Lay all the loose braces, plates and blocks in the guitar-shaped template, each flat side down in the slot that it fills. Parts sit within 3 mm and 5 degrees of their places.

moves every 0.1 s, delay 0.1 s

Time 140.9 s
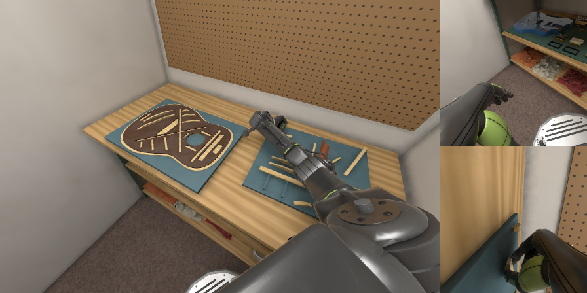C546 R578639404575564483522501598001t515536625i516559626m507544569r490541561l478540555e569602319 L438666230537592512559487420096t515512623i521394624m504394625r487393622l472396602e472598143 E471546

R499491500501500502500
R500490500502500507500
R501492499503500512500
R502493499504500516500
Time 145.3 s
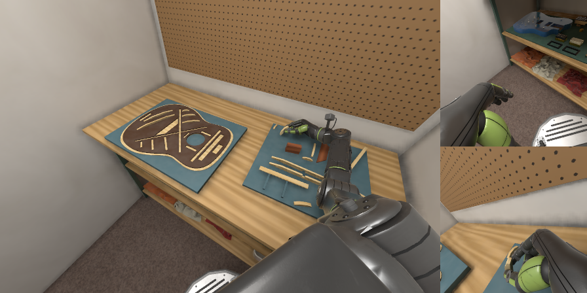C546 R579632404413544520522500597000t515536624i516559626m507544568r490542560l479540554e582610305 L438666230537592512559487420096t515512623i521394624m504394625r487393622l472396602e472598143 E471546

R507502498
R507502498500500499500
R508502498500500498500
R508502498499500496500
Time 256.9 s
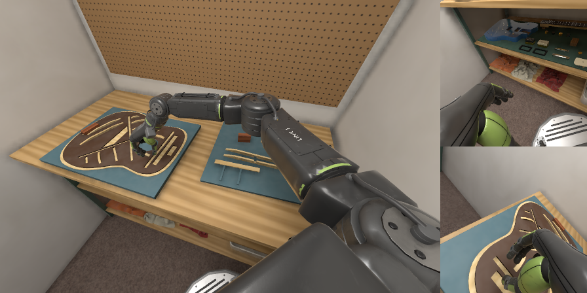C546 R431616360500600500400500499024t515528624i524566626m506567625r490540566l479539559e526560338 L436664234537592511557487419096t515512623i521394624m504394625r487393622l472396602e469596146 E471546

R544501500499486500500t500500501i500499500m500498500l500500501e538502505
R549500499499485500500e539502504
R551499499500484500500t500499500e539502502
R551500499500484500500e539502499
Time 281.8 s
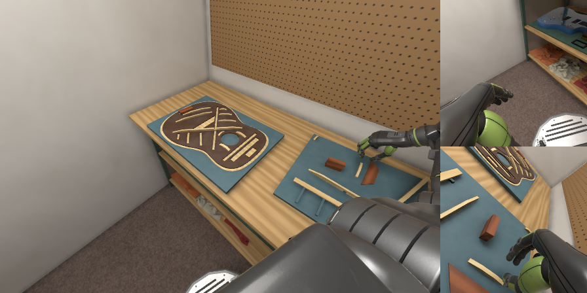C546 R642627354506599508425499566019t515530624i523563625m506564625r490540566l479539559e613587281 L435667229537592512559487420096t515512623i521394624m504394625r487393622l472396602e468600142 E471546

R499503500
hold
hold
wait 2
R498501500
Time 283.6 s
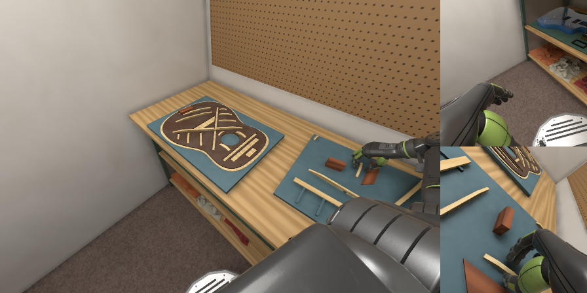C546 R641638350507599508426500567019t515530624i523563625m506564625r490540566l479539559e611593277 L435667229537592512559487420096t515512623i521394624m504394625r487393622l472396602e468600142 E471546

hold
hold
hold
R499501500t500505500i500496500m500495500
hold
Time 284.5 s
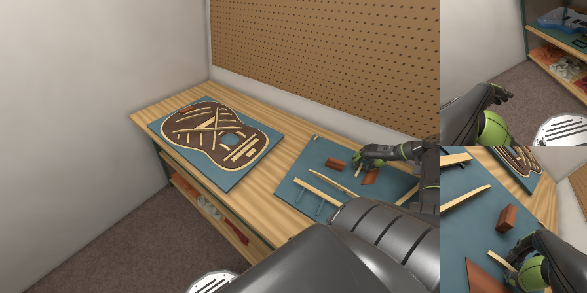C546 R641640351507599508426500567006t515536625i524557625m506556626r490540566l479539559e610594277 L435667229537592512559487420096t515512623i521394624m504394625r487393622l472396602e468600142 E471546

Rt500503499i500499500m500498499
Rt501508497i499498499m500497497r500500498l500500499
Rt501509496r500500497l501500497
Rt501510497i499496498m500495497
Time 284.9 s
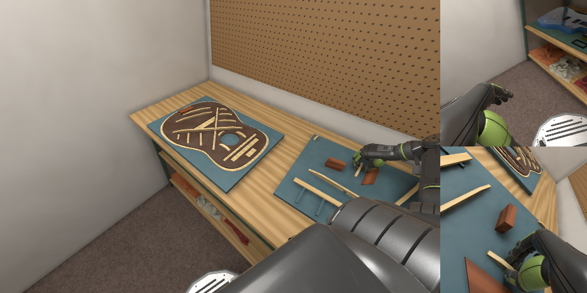C546 R641640351507599508426500567004t515537625i523557626m506556626r490540565l478539559e610593278 L435667229537592512559487420096t515512623i521394624m504394625r487393622l472396602e468600142 E471546

Rt500508498m499494498r500500497l501501497
R498499500i500495499r500500497
R498496500
R499492500m500495498r500501497l500500498
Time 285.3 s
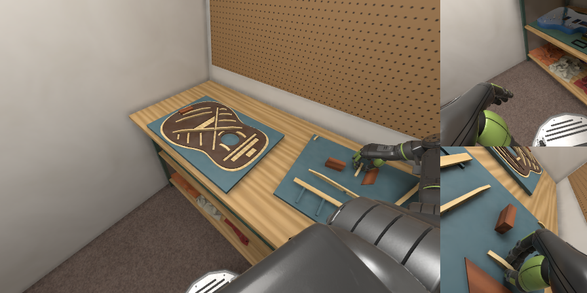C546 R641640351507599508426500567004t515537625i524556626m506555626r490540561l479540555e610594277 L435667229537592512559487420096t515512623i521394624m504394625r487393622l472396602e468600142 E471546

R499486500
R499479500e505491496
R499473500r500501498l500501499
R498471500
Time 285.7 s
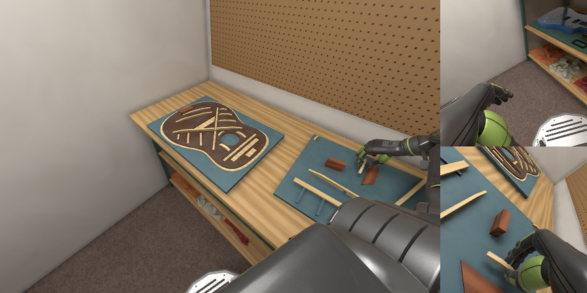C546 R641632350507599508426500567004t515536625i524556626m506555626r490541558l479540553e612592276 L435667229537592512559487420096t515512623i521394624m504394625r487393622l472396602e468600142 E471546

R498474500
R498479501
R499486501
R499492500
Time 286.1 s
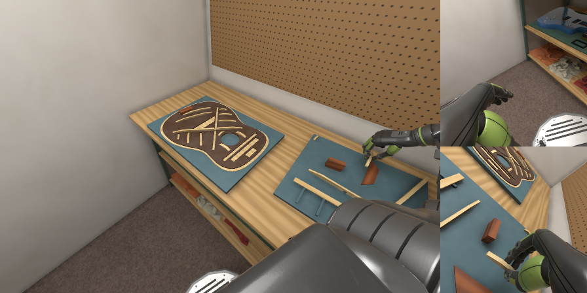C546 R641622351507599508426500567004t515536625i524556626m506555626r490542557l478541553e613588277 L435667229537592512559487420096t515512623i521394624m504394625r487393622l472396602e468600142 E471546

R499496500
hold
hold
hold
R490500503500499500500
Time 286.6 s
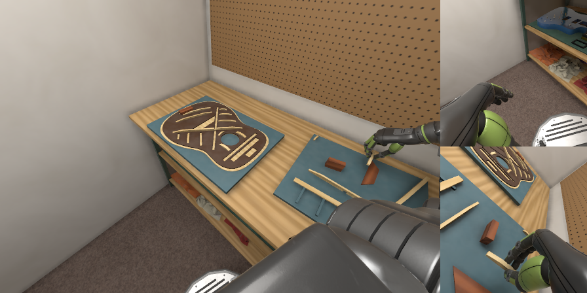C546 R641620350507599508426500567004t515536625i524556626m506555626r490542557l478541553e614587277 L435667229537592512559487420096t515512623i521394624m504394625r487393622l472396602e468600142 E471546

R480500505500497500500
R469501507500496500500t501509497r500501500
R460502509500494500500
R453501512500493500500
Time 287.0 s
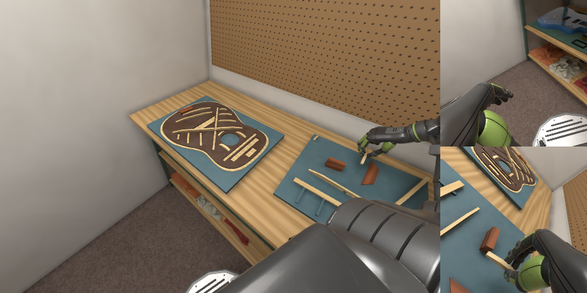C546 R633620352507599508423500564004t515536625i524556626m506555626r490542557l478541553e613590276 L435667229537592512559487420096t515512623i521394624m504394625r487393622l472396602e468600142 E471546

R449501513500493501500
R448501514500492501500
R447501513499492501500e497502506
R447501513500492501500
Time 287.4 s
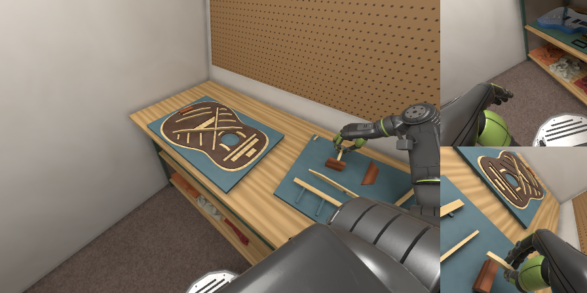C546 R610620359506599509416500554004t515536624i524556626m506555626r490543557l478541553e610594277 L435667229537592512559487420096t515512623i521394624m504394625r487393622l472396602e468600142 E471546

R447501513500492501500
R447500514500492501500
R448500514500492501500
R448501513500492501500
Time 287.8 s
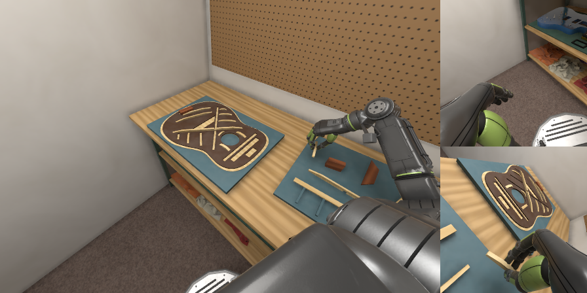C546 R590620364504600509411500545004t515536624i524556626m506555626r490543557l478541553e609594282 L435667229537592512559487420096t515512623i521394624m504394625r487393622l472396602e468600142 E471546

R448501513500493501500
R448501514500493501500
R449501514500492501500
R449501514501492501500
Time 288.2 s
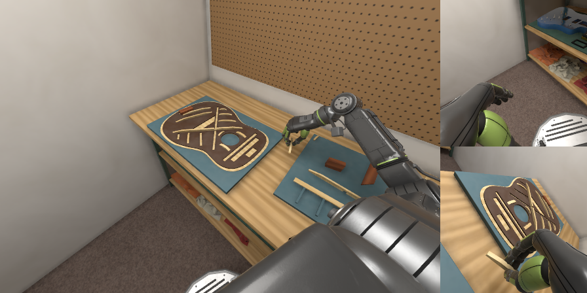C546 R567620370503600508406500534004t515536624i524556626m506555626r490543557l478541553e607590291 L435667229537592512559487420096t515512623i521394624m504394625r487393622l472396602e468600142 E471546

R449501515501493501500
R449501515500493501500
R450501515500493501500
R449501515501492501500
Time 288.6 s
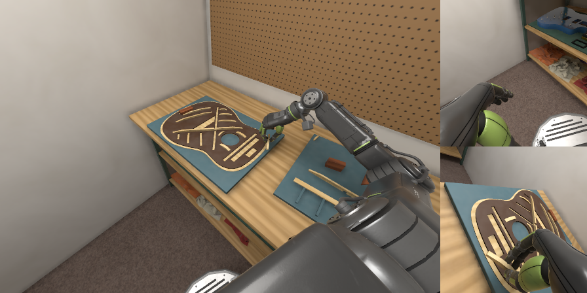C546 R542620376501600508402500521004t515536624i524556626m506555626r490543557l478541553e596589307 L435667229537592512559487420096t515512623i521394624m504394625r487393622l472396602e469600142 E471546

R448500515501492501500
R448500514500492501500
R448501514500492501500
R449501514501493500500
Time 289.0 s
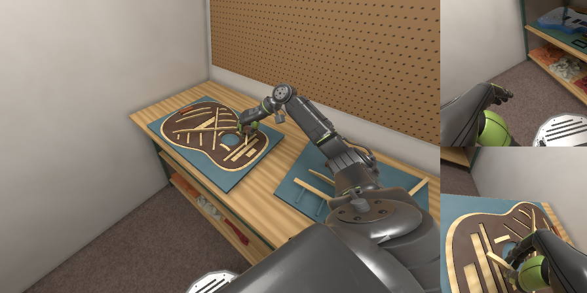C546 R522620381500600508401499511004t515536624i524556626m506555626r490543557l478541553e583593316 L435667229537592512559487420096t515512623i521394624m504394625r487393622l472396602e469600142 E471546

R449500514501493500500
R449500514500492501500
R448501514500492501500
R449504514501493500500
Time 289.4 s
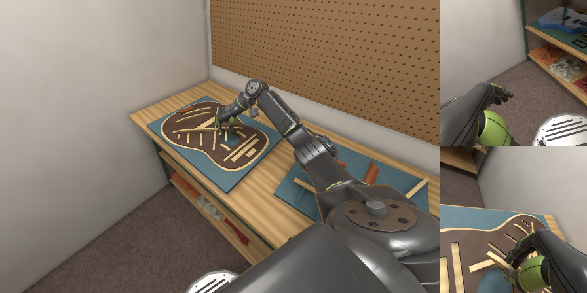C546 R499620387498600508400498499004t515536624i524556626m506555626r490543557l478541553e562593326 L435667229537592512559487420096t515512623i521394624m504394625r487393622l472396602e469600142 E471546

R450506514501493500500t502509498i498495498
R458511512500494501500
R467515510500495501500
R482517506
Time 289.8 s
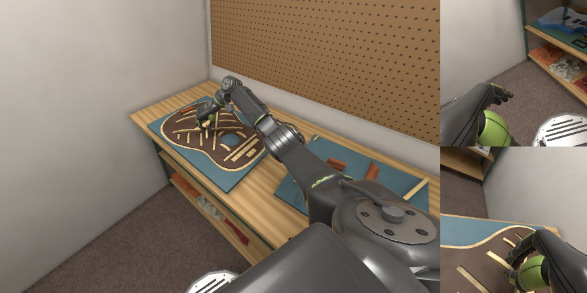C546 R478623393497600507401498488004t515536625i523556626m506555626r490543557l478541553e540586332 L435667229537592512559487420096t515512623i521394624m504394625r487393622l472396602e469600142 E471546

R493515502
R500510500501500500500
R500504500
hold
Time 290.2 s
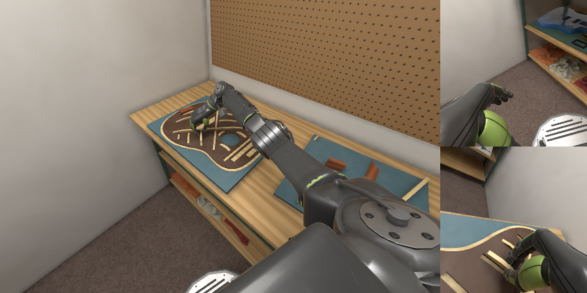C546 R474629394497600507401498485004t516536625i523556626m506555626r490543557l478541553e532584332 L435667229537592512559487420096t515512623i521394624m504394625r487393622l472396602e469600142 E471546

hold
hold
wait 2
R501501499
hold
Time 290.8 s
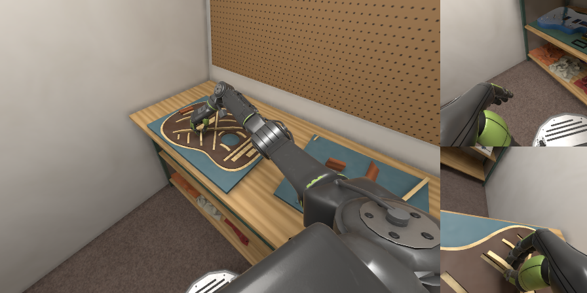C546 R473629394497600508401498485004t516536625i523556626m506555626r490543557l478541553e532584332 L435667229537592512559487420096t515512623i521394624m504394625r487393622l472396602e469600142 E471546

hold
hold
R498504499504498499500
R496507499508497498500t500509497i500496498m500496498
R498509499
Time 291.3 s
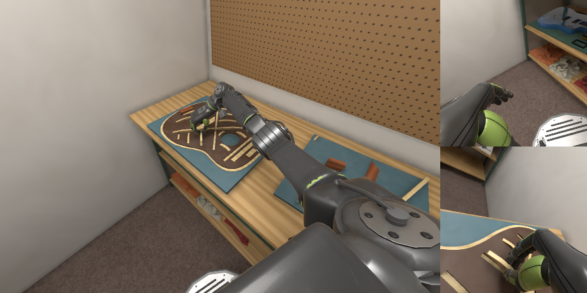C546 R473629394497599510401499484004t516536625i523556626m506555626r490543557l478541553e533585332 L435667229537592512559487420096t515512623i521394624m504394625r487393622l472396602e469600142 E471546

R500509500
R500508499501499500500
R500505499502498500500
R500502500502501500500
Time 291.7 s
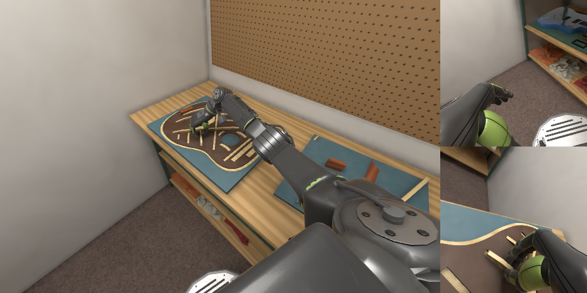C546 R473633394498599515402501481004t515537625i524556625m507555626r490543557l478541553e534588330 L435667229537592512559487420096t515512623i521394624m504394625r487393622l472396602e469600142 E471546

R500502499501504500500
R500502498501501500500
R501502498501496500500
R500501498501497500500
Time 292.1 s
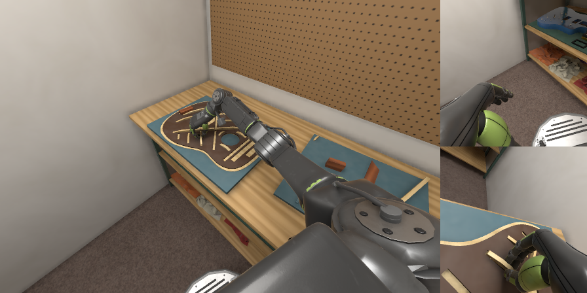C546 R473634394499598518402502483004t515537625i524556625m507555626r490543557l478541553e536589330 L435667229537592512559487420096t515512623i521394624m504394625r487393622l472396602e469600142 E471546

R500501497502501500500
R501501498500503500500
R501502500498502500500
R499501501498499500500
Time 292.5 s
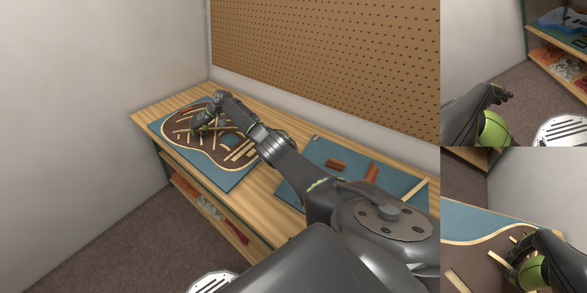C546 R473634393499598518401502483004t515537625i524556625m507555626r490543557l478541553e537591329 L435667229537592512559487420096t515512623i521394624m504394625r487393622l472396602e469600142 E471546

R498501500499497500500
R499501500499499500500
R500500500499501500500
R501500500
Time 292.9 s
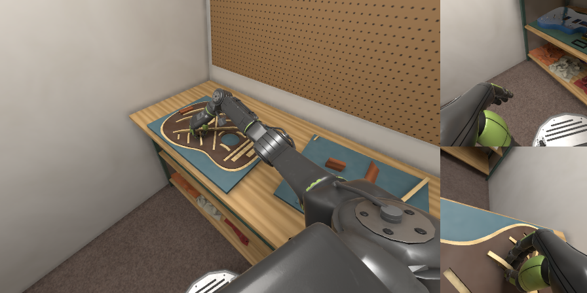C546 R473634394499599516402502481004t515537625i524556625m507555626r490543557l478541553e535589330 L435667229537592512559487420096t515512623i521394624m504394625r487393622l472396602e469600142 E471546

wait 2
R500501500
hold
R500501500501501500500
R500500501503504500500
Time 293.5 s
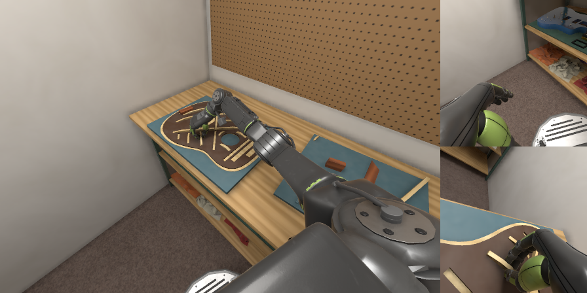C546 R473634394499599516402501482004t515537625i524556625m507555626r490543557l478541553e535589330 L435667229537592512559487420096t515512623i521394624m504394625r487393622l472396602e469600142 E471546

R500499501505506500500
R499500500505506500500
R499500499503504500500
R500501498502501500500
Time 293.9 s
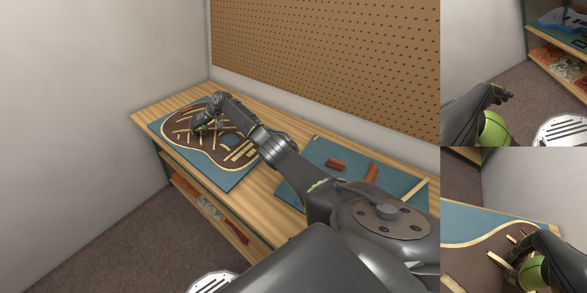C546 R473634394500597522400502491004t515537625i524556625m507555626r490543557l478541553e539593329 L435667229537592512559487420096t515512623i521394624m504394625r487393622l472396602e469600142 E471546

R500501497501498500500
R500501497t502509497i499497499
R500501498500499500500
hold
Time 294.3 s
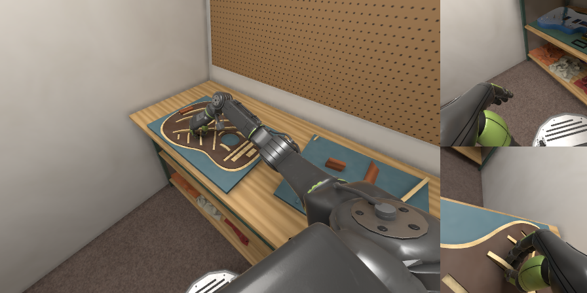C546 R473634394500597523401503489004t515537625i524556625m507555626r490543557l478541553e540594328 L435667229537592512559487420096t515512623i521394624m504394625r487393622l472396602e469600142 E471546

hold
hold
hold
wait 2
Rt501505499i500498500m499497499
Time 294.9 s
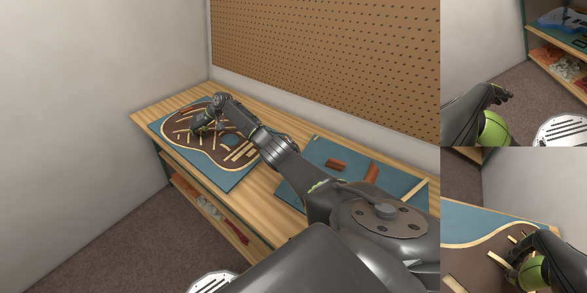C546 R473634394500597523401502489004t515537624i524556625m507555626r490543557l478541553e540594328 L435667229537592512559487420096t515512623i521394624m504394625r487393622l472396602e469600142 E471546

Rt501500500i500499500m500499500
Rt500498500i500502500m500502500
R500501499t500496500i500505500m500504500
Rt500494499i500508499m500509499r500500502l500500502
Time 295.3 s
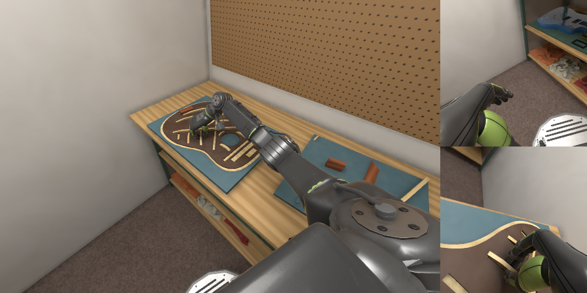C546 R473634393500597523401502489007t515534625i524557625m507557626r490543557l478541553e540594328 L435667229537592512559487420096t515512623i521394624m504394625r487393622l472396602e469600142 E471546

Rt500496500i500508500m500507499r500498504l500500503
Rt500498500i500505500m500504499r500500504l500500503
Ri500500501r500501503l500500503
R500500500m500499500r500500503
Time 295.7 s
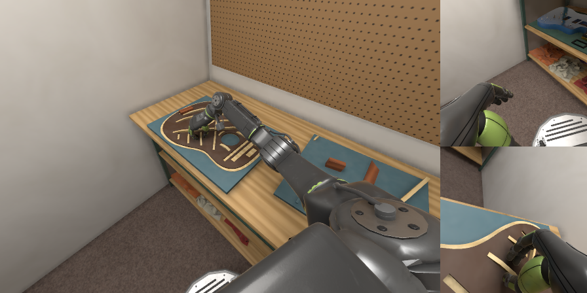C546 R473634393500597523401502489019t515530625i524565625m507564625r490542561l478541556e540594328 L435667229537592512559487420096t515512623i521394624m504394625r487393622l472396602e469600142 E471546

R500499500
R500495500i500499500l500500501
R500490500r500499501
R500490500r500499501
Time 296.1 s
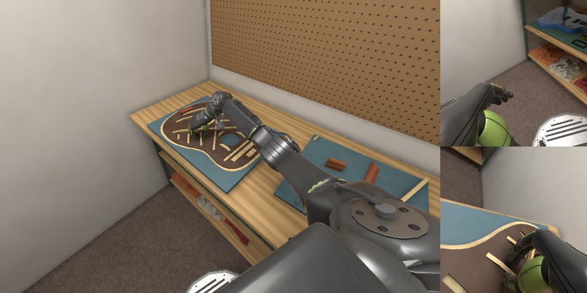C546 R473632393500597523401503489018t515530625i524563626m507563625r490541564l478541558e540594328 L435667229537592512559487420096t515512623i521394624m504394625r487393622l472396602e469600142 E471546

Rr500499501l501499501
Rr500499502l501498502
Rr500500501l501499501
hold
hold
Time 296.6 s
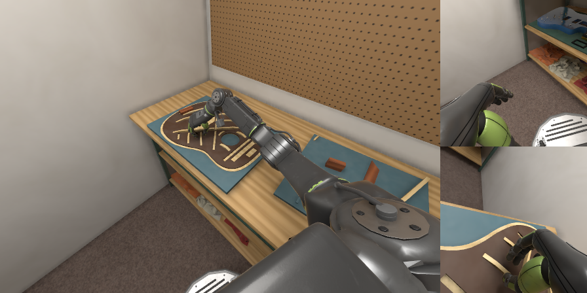C546 R473630393500597523401502489018t515530625i524563626m507563625r490540566l479539559e540593329 L435667229537592512559487420096t515512623i521394624m504394625r487393622l472396602e469600142 E471546

R500494499
R500488499
R500481500
R500479500
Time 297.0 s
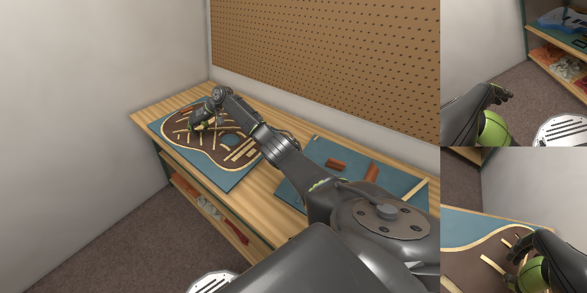C546 R473625393500597523401502489018t515530625i524563626m507563625r490540566l479539559e541591330 L435667229537592512559487420096t515512623i521394624m504394625r487393622l472396602e469600142 E471546

R500482500
R500488500
R500494499
hold
